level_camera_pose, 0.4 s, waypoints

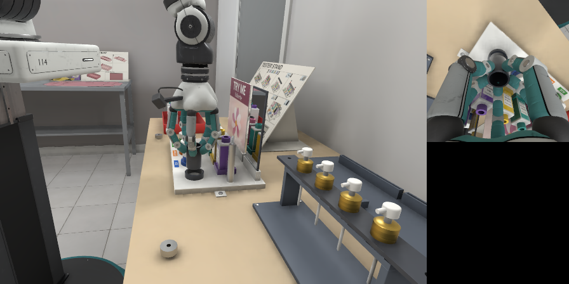R -37 209 558, 0 100 0, 8 0 100, 29, tips 0 -22 147, 23 -7 146, 14 19 146, -13 18 147, -21 -7 146. Base. Camera 299, 1 33 94, 100 -3 0
R491552389500600500508500600029t500500500i500500500m500500500r500500500l500500500 B500500500

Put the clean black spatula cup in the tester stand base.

R491553390502600500507500600015t500512494i485505493m490488492r510486492l514502493
